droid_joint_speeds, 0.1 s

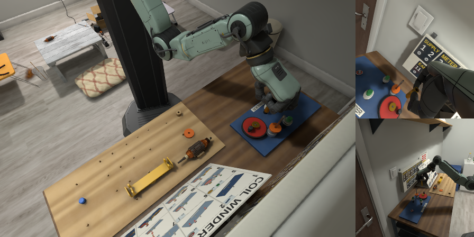R joints -33 30 100 -1 -90 1, 624 367 187, 5 3 -100, 85 52 6, 2, tips 22 39 128, 25 68 131, 8 54 78, -13 51 69. Torso joints 697. Base. Camera 902 35 673, -54 9 -84, 23 97 -5

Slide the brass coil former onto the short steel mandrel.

[-0.11, 0.23, -0.45, 0.02, 0.23, 0.08, 1.00, 0.000, 0.000, 0.000, 0.000, 0.000, 0.000, 0.000, 0.000, 0.000, 0.000, 0.000, 0.000, 0.000, 0.000, 0.000, 0.00]
